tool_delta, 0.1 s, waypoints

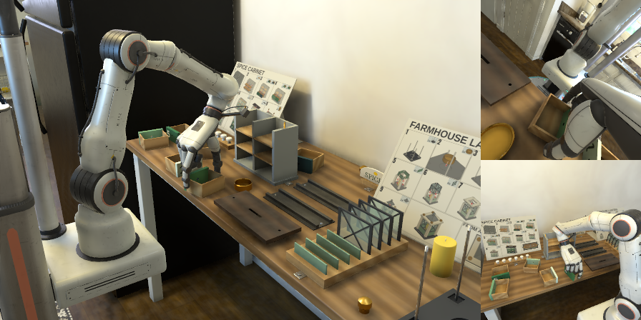R -138 652 1409, 2 100 -1, -71 1 -71, 74, tips 21 1 177, 21 131 178, 9 62 105, -14 58 89, -31 56 80. Base. Camera 694, -1 39 92, 100 2 0

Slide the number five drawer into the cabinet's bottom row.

R500500498500500500499t501502500i500498500m500500500r500500504l501499504 B500500500
